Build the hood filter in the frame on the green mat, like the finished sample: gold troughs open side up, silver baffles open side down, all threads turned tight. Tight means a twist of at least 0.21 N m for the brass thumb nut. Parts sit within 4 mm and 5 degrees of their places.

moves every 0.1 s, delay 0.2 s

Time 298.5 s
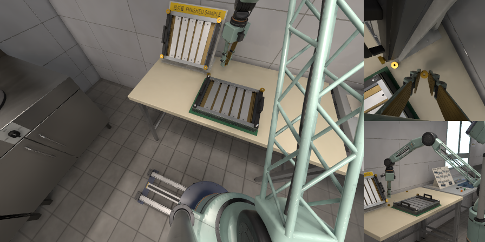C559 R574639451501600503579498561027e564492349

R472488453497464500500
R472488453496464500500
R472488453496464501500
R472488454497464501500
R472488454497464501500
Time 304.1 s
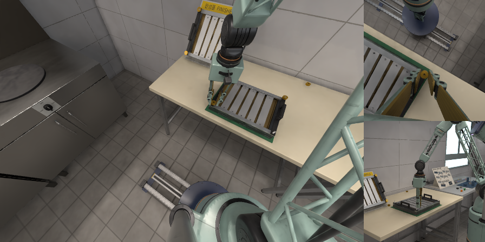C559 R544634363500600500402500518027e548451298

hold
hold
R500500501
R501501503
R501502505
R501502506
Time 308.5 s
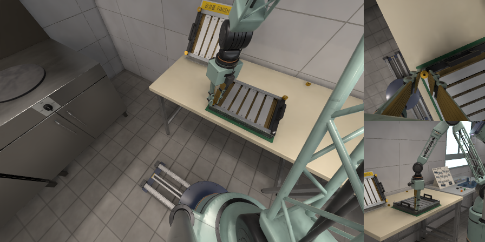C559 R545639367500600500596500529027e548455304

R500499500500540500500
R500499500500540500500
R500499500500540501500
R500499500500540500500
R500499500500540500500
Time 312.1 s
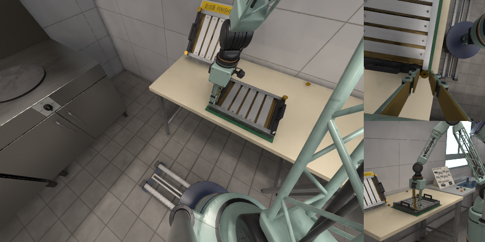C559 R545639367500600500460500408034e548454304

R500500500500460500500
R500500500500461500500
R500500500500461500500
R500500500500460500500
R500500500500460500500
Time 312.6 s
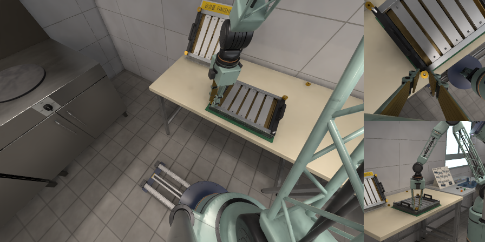C559 R545639367500600500534500406034e548454304

R500500500500461500500
R500500500500461500500
R501500500500460500500
R501500500500460500500
R500500500500461500500
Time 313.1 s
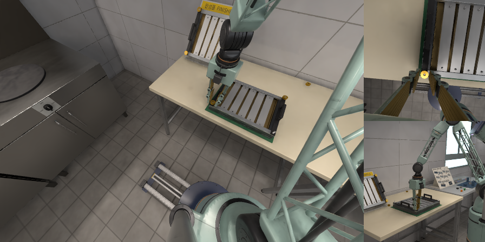C559 R545639367500600500590500455034e549454304

R500500500500461500500
R500500500500460500500
R500500500500460500500
R500500500500461499500
R500500500500461499500
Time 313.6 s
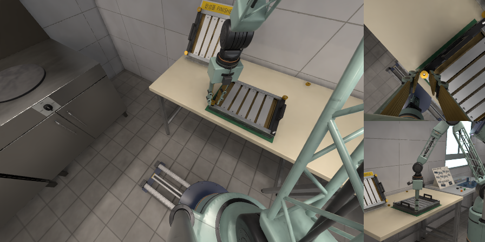C559 R545639367500600500596500529034e549455304

R500500500500461500500
R500500500500460500500
R500500500500460500500
R500500500500461500500
R500500500500461500500
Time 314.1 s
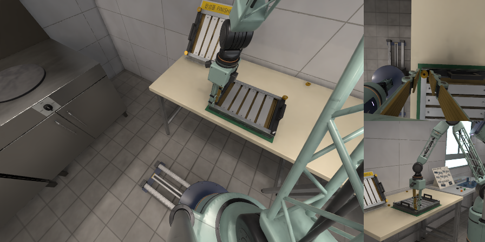C559 R545639367500600500550500587034e548455304

R500500500500461500500
R500500500500460500500
R500500500500460500500
R500500500500461500500
R500500500500461500500
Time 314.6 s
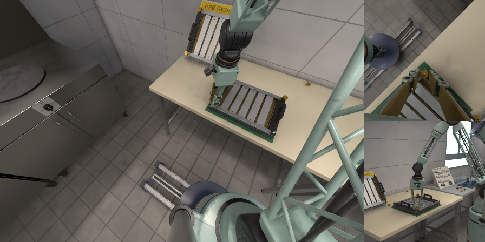C559 R545639367500600500477500597034e548455304

R500500500500468500500
R500500499500484500500
R500500499500496500500
R500500500
R500500500500501500482
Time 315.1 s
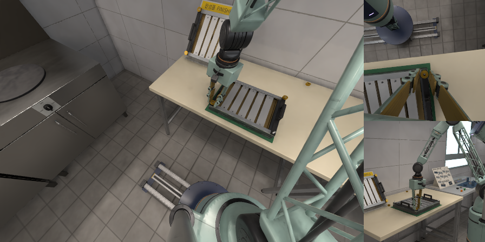C559 R545639367500600500431500573034e548454304

R500500500
R500500500500500500500
hold
hold
hold
hold
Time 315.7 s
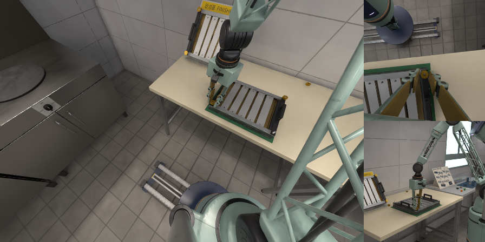C559 R545639367500600500432500573034e548454304

hold
hold
hold
R500500500500508500500
R500500500500523500500
R500500500500535500500
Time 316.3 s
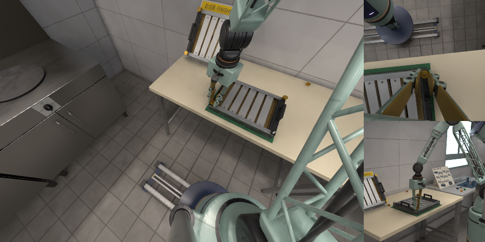C559 R545639367500600500432500574026e548454304

R500500500500540500500
R500500500500540500500
R500500500500539500500
R500499500500539500500
R500499500500540501500
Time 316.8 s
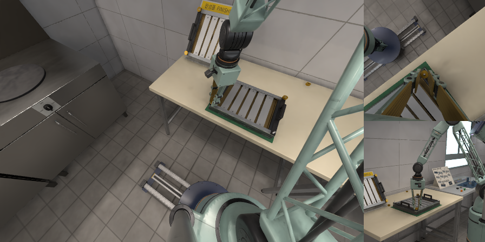C559 R545639367501600500493500600026e548455304

R500499500500540501500
R500499500500540500500
R500499500500539499500
R500499500500539500500
R500499500500540501500
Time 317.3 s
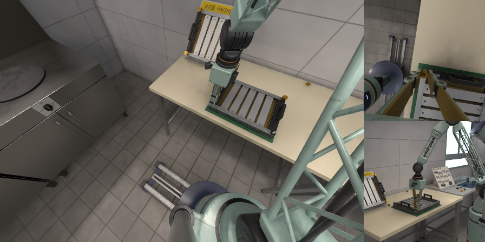C559 R545639367500600500564500577026e548455304

R500499500500540501500
R500499500500540500500
R500499500500540500500
R500499500500539501500
R500499500500539501500
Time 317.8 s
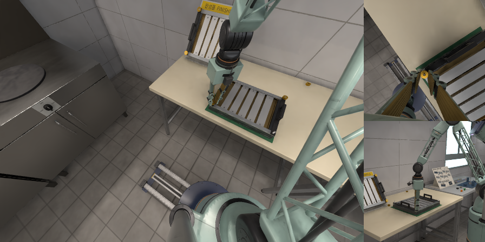C559 R545639367501600500599499512025e548455304

R500499500500540500500
R500499500500540500500
R500499500500540500500
R500499500500540500500
R500499500500539500500
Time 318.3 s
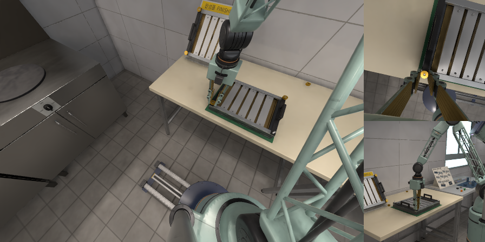C559 R545639367500600500581500441025e548455304

R500499500500539501500
R500499500500540500500
R500499500500540500500
R500499500500539500500
R500499500500539501500
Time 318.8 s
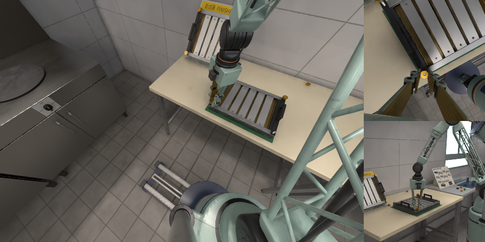C559 R545639367500600500518500402025e548455304

R500499500500540500500
R500499500500540500500
R500499500500540500500
R500499500500540500500
R500499500500539500500
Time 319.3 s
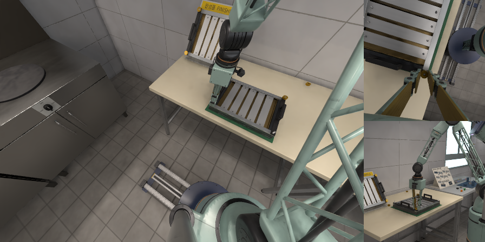C559 R545639367500600500446500416025e548455304

R500499500500539500500
R500499500500529500500
R500499500500513500500
hold
hold
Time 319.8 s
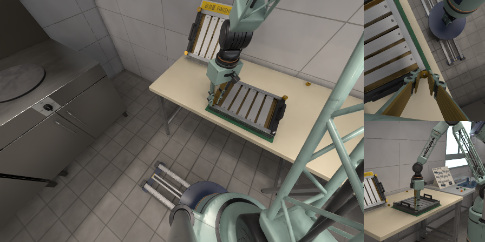C559 R545639367500600500407500464025e548455304

R500499500500500500510
R500499500500500500509
hold
hold
R500500500500498500500
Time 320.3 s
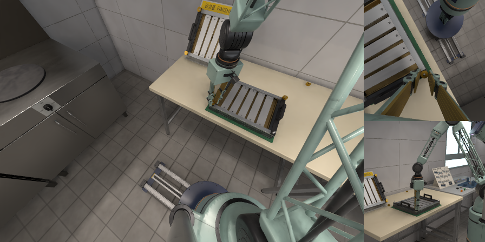C559 R545639367500600500406500465035e548455304

R500501499500491500500
R500502500500483500500
R500502500500472500500
R500501500500463500500
R500500500500460500500
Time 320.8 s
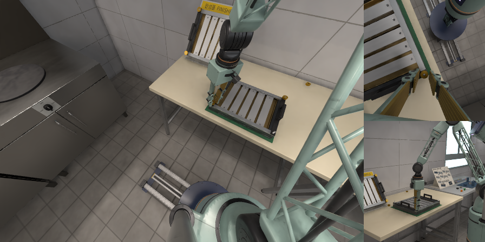C559 R545639367500600500415500448035e548455305

R500500500500460500500
R500500500500460500500
R500500500500460500500
R500500500500460500500
R500500500500460500500
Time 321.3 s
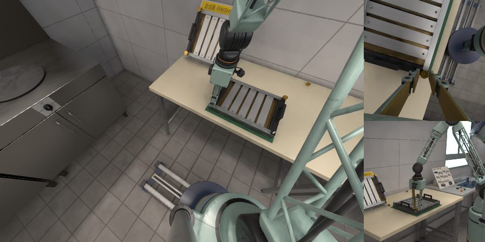C559 R545639367500600500474500404034e548455305

R500500500500460500500
R500500500500460500500
R500500499500460500500
R500500500500460500500
R500500500500460500500
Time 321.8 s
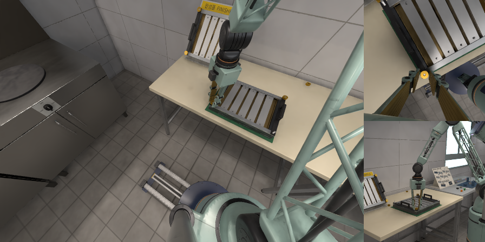C559 R545639367500600500548500412034e548455304

R500500500500460500500
R500500500500460500500
R501500500500460500500
R501500500500460500500
R500499500500460500500
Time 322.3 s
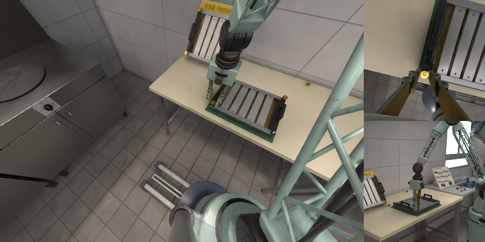C559 R545639367500600500595500470034e548455304

R500500500500461500500
R500500500500460500500
R500500500500460500500
R500500500500460500500
R500500500500460500500
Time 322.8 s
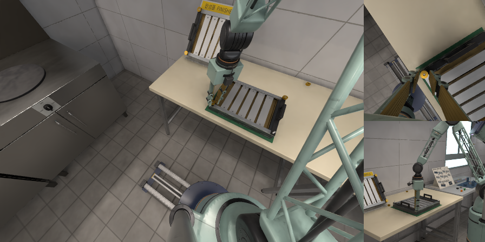C559 R545639367500600500590500544034e549455304

R500500500500460500500
R500500500500460499500
R500500500500460500500
R500500500500460500500
R500500500500460500500
